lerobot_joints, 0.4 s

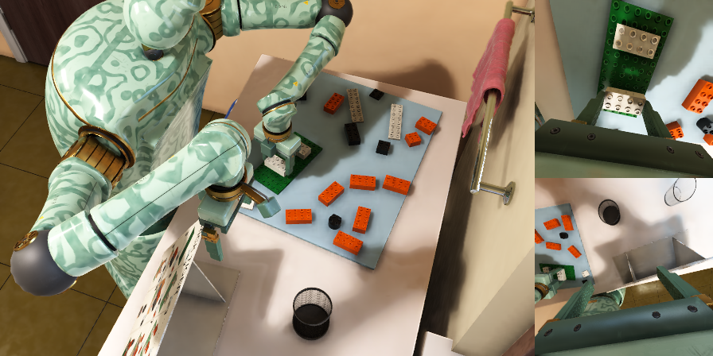R joints 159 55 -108 111 -101 129 -171, 442 -266 1051, 0 0 -100, 0 -100 0, 110. L joints 107 32 -107 133 105 -94 25, 377 102 741, 0 0 -100, 96 -28 0, 62. Torso joints 154. Base. Camera 701 -678 1868, -24 53 -82, 92 38 -2
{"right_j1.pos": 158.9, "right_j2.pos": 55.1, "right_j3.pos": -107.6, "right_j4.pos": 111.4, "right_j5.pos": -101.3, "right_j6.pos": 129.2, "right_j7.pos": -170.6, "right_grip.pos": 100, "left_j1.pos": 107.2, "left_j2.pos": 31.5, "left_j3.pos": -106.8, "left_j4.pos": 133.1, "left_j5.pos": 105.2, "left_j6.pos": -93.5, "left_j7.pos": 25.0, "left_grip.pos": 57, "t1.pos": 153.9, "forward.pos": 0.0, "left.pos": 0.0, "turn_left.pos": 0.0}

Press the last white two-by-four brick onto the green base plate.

{"right_j1.pos": 158.9, "right_j2.pos": 55.1, "right_j3.pos": -107.6, "right_j4.pos": 111.4, "right_j5.pos": -101.2, "right_j6.pos": 129.2, "right_j7.pos": -170.6, "right_grip.pos": 100, "left_j1.pos": 106.0, "left_j2.pos": 31.2, "left_j3.pos": -107.2, "left_j4.pos": 133.7, "left_j5.pos": 103.2, "left_j6.pos": -93.3, "left_j7.pos": 24.6, "left_grip.pos": 48, "t1.pos": 153.9, "forward.pos": 0.1, "left.pos": 0.0, "turn_left.pos": 0.0}
